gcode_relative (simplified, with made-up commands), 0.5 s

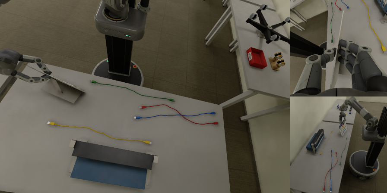R 482 -266 193, -13 76 -64, 92 -15 -37, 0, tips 0 -14 175, 30 8 177, 0 8 177, -30 8 177. Base. Camera 801 163 820, -42 12 -90, -11 98 18

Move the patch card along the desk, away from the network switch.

G91 G1 X-13.5 Y-46.4 Z-18.1 A0.2 B0.0 C1.5 S0.0
